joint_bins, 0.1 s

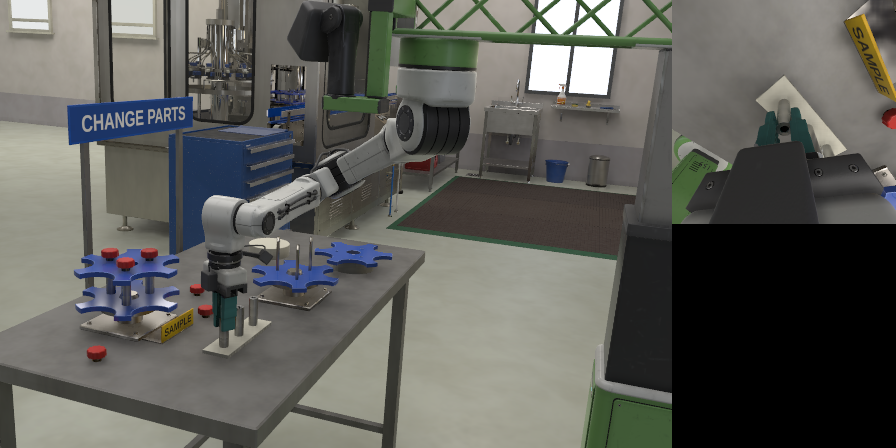R joints 47 68 -115 126 58 -85 26, 705 92 61, 0 0 -100, 86 -50 0, 19. Torso joints 538. Base. Camera 60 1253 604, 33 -91 -24, -94 -35 5

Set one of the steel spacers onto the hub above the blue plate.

128 129 130 130 130 127 129 0 128 128 128 128
